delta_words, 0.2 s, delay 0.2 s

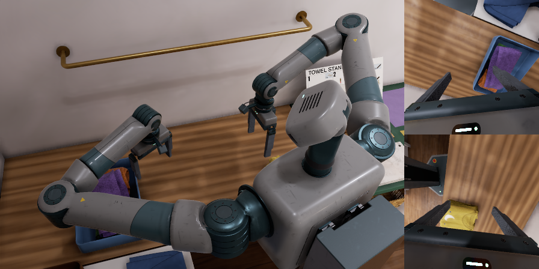R 214 1056 950, 2 100 -6, -34 6 94, 128. L -176 1047 833, -3 99 11, -73 6 -68, 128. Base. Camera 2099, 0 73 68, 100 0 0

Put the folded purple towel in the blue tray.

R up 8 away 2 tipaway 0 L right 24 up 8 away 15 tipnear 1 cw 13 tipleft 1 open 1 B500500500
